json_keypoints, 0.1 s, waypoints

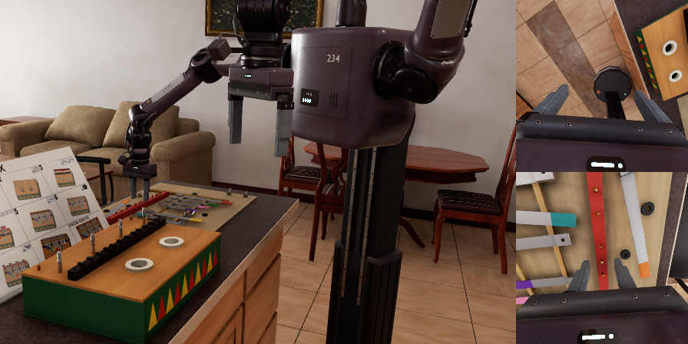R 269 -698 55, 0 0 -100, 52 -85 0, 40. L 477 186 411, 0 0 -100, 0 -100 0, 110. Base. Camera 961 778 548, -62 -75 -24, -78 63 5
{"right": {"points": [268.4, -697.4, 174.7, 252.9, -672.0, 54.6, 284.2, -723.5, 54.7]}, "left": {"points": [476.7, 185.6, 531.2, 476.6, 120.8, 411.1, 476.5, 250.8, 411.3]}, "base": [0.0, 0.0, 0.000]}

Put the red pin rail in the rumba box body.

{"right": {"points": [267.6, -697.7, 161.5, 252.0, -672.3, 41.4, 283.3, -723.8, 41.6]}, "left": {"points": [476.9, 185.3, 531.1, 476.9, 120.3, 411.1, 476.8, 250.3, 411.1]}, "base": [0.2, 0.1, 0.000]}
